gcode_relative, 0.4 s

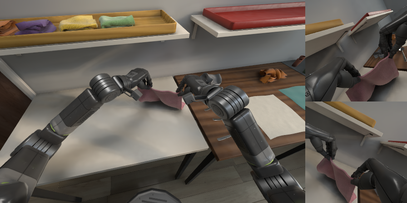R 522 -46 177, 36 36 -86, 87 21 45, 0, tips 17 38 126, 23 51 126, 9 51 127, -12 47 122, -28 49 109. L 546 93 176, 41 -32 -85, -81 31 -50, 0, tips 14 -41 125, 20 -52 126, 5 -51 126, -12 -47 122, -28 -49 110. Base. Head 8 42. Camera 122 12 541, 67 10 -74, 14 -99 -1

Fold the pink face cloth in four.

T1 G91 G1 X-17.2 Y-1.9 Z29.8 A2.1 B3.7 C1.1 S0.0
T2 G91 G1 X-24.2 Y-0.4 Z29.5 A0.1 B4.2 C3.3 S0.0
